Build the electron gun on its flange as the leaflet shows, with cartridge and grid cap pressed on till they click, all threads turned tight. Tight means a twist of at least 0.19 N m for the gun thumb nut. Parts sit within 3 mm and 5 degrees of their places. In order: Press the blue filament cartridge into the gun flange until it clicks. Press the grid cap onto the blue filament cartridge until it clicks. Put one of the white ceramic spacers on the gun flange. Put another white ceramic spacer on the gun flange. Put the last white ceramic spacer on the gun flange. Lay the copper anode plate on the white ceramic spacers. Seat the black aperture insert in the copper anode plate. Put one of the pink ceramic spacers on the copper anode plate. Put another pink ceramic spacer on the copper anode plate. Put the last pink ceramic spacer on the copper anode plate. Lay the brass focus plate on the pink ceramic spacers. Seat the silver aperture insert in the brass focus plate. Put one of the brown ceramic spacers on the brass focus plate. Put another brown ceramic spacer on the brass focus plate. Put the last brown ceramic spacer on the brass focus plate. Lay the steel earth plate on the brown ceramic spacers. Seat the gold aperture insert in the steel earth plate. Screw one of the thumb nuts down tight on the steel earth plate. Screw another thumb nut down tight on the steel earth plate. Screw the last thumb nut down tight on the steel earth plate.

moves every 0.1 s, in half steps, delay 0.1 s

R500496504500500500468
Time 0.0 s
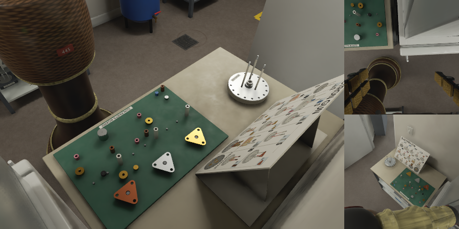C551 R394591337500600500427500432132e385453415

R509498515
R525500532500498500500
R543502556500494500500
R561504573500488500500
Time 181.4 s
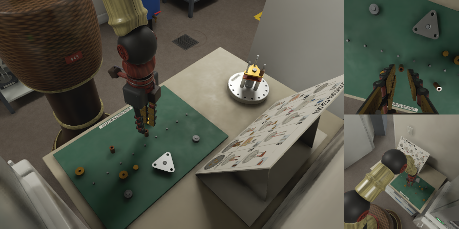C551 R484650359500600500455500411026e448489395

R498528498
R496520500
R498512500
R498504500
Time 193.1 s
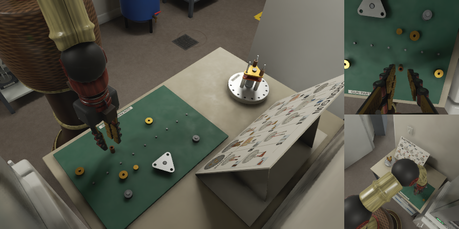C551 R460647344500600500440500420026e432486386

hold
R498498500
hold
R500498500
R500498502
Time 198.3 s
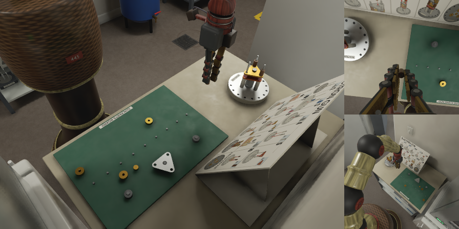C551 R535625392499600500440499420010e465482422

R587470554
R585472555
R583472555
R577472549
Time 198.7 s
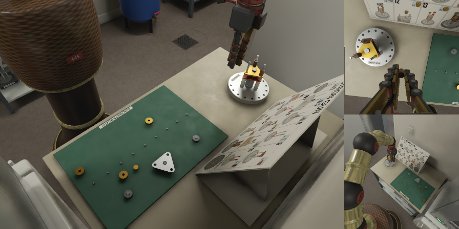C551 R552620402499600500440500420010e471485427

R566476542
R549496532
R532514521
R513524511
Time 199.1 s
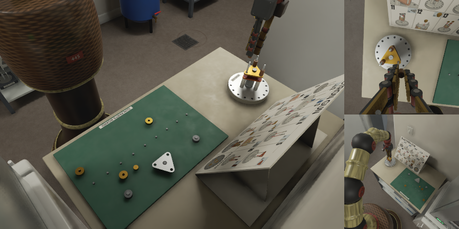C551 R567619411499600500440500420010e479493432

R502522504
R496510500
R496500500
hold
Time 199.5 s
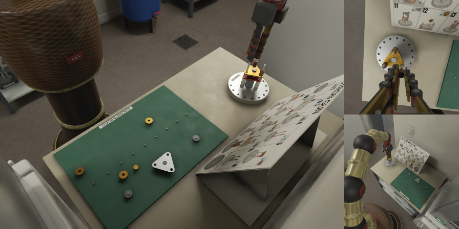C551 R568622412500600500440500420010e481495432

hold
R496498500
R496502498
R496504498
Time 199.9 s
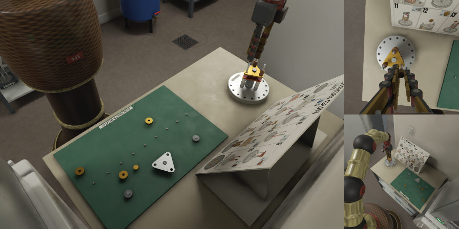C551 R567622412500600500440500420010e481495432

R496504500
R496506500
R496508500
R498504500
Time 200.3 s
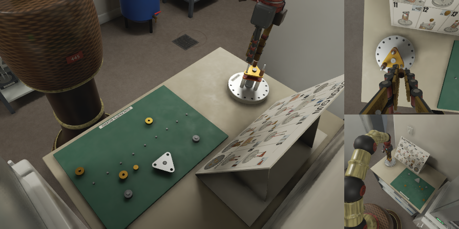C551 R567624412500600500440500420010e481496432

hold
hold
R496510500
R496526500
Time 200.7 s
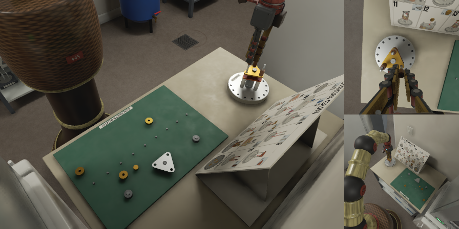C551 R567625412500600500440500420010e481497432

R498536500
R498534500
R498524500
R498512500
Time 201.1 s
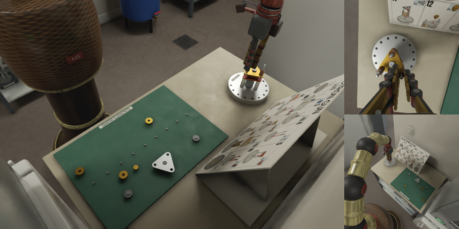C551 R567633412500600500440500420010e484502431

R498504500
hold
hold
R498496500
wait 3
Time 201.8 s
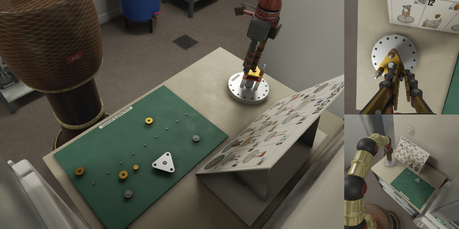C551 R567634412500600500440500420010e484503431

R498496500500500500510
hold
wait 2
R496496500
R494496501
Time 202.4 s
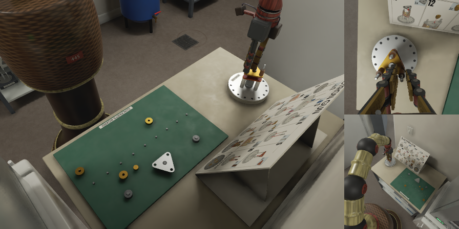C551 R568635412500600500440500420020e484503431

hold
hold
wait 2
R496496500
R494496499
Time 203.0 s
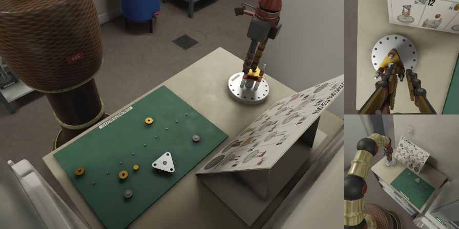C551 R567634412500600500440500420020e484503431

hold
hold
hold
R498476502
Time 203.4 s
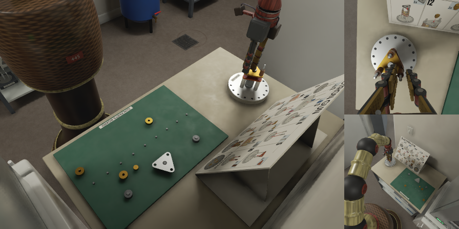C551 R567634411500600500440500420020e484502431

R498456500500500500540
R494436497500500500540
R485432489500502500540
R469446471500504500540
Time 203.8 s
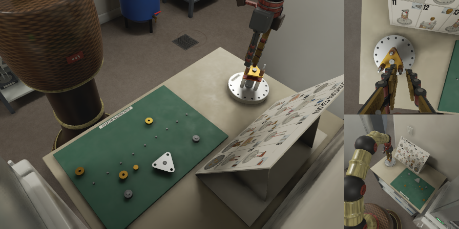C551 R567625411500600500440500420020e482497432

R451472450500508500540
R438498433500514500540
R431512424500518500539
R429520424500520502500
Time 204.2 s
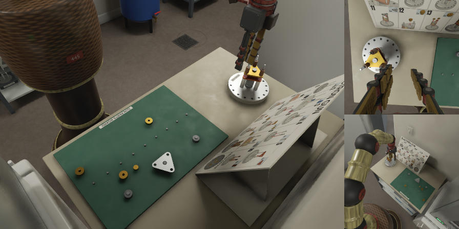C551 R556621399501600500434500425046e475490427

R429520426500522502500
R429520426498522500500
R429518426498522500500
R427520426500522500500
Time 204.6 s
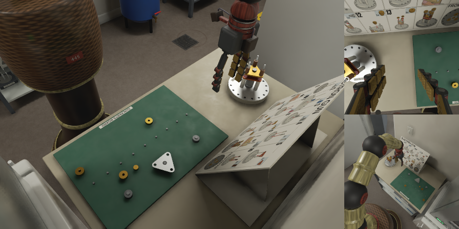C551 R540627380500600500421500439072e468488415

R429520424500522500500
R429520424498522500500
R429520424498522502500
R429520424498522502500
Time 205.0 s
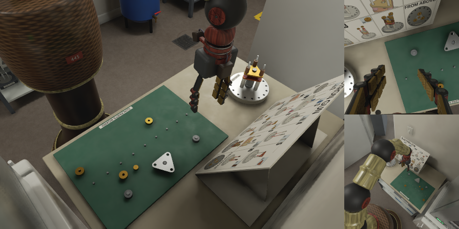C551 R525632363500600500412500453072e462489405

R427520426498522500500
R429520426498522500500
R429520424500520500500
R429520424500520500500
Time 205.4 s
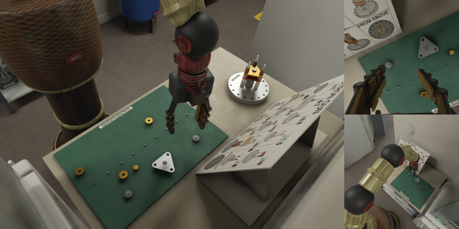C551 R510638347500600501405500468072e455491395

R433522428498518500500
R447530444498512500500
R463538463
R480534482
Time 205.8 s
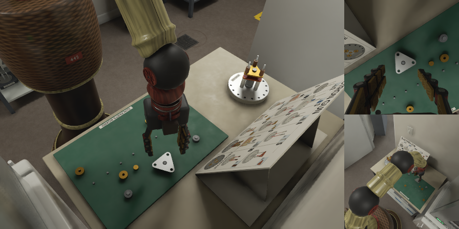C551 R498645334500600501403501477072e450497386

R491526495
hold
R498502502
hold
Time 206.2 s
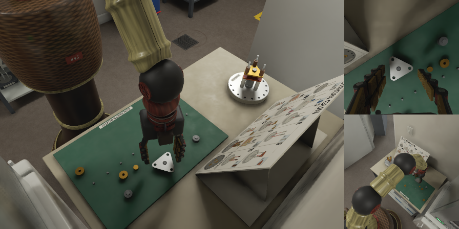C551 R498649333500600500403500477072e451499385

hold
R498514498
R498532496
R496534496
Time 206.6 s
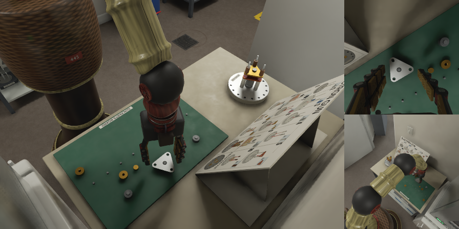C551 R498652333500600500403500477072e452503383

R498522498
R498510502
hold
hold
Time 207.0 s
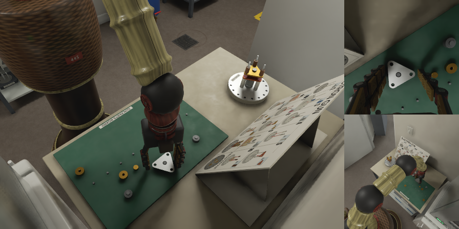C551 R498656333500600500403500477072e452505382

R496496500500500500460
R496496500500500500460
R498496498500500500460
hold
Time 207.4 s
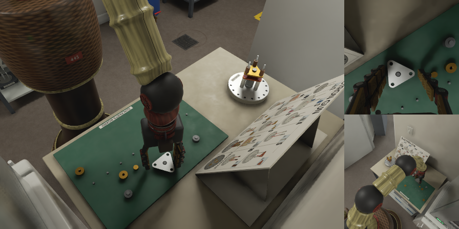C551 R497656333500600500403500476072e452505383

hold
R498496502500500500460
R498496502500500500460
R498496500500500500490
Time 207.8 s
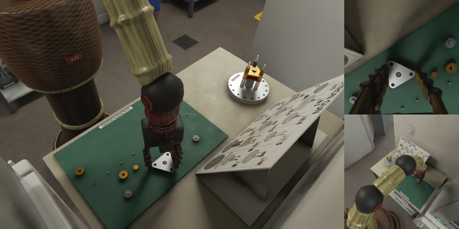C551 R498656333500600500403500476058e453505383

R496496500500500500490
R496496500500500500490
hold
hold
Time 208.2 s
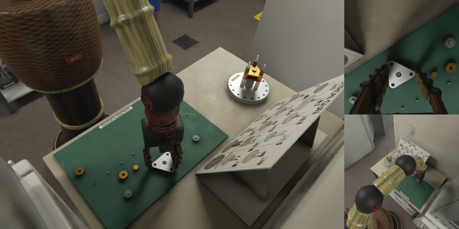C551 R498656333499600500403499476058e453505382

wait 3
R500478502
R505458508
R520442526
R538440547
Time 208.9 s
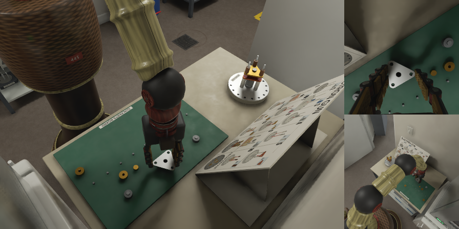C551 R499651334500600500403500477058e452500386

R558448563
R565462573500498500500
R569470574
R569470572
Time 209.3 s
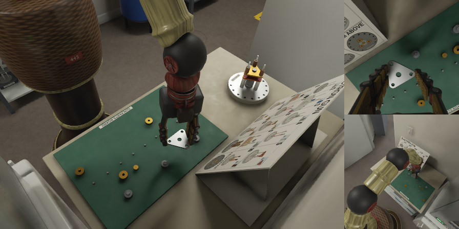C551 R510642346499600499403499476058e457495394

R567470572
R565470573
R565470575
R567468574
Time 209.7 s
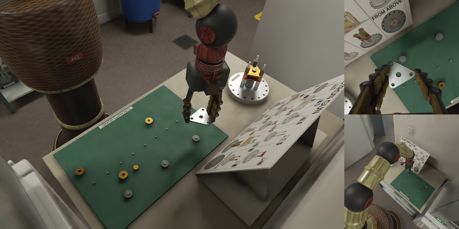C551 R525636362499600499403499476058e463492404

R567468574502498500500
R567470574
R565472575
R567470572
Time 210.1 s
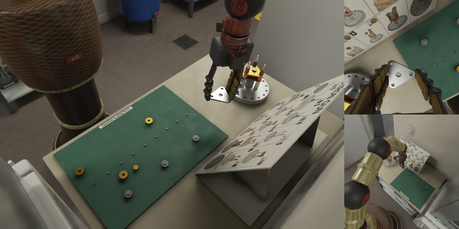C551 R542630380499600500403499475058e471491416

R567470572500498498500
R567468574
R567468574
R563470573
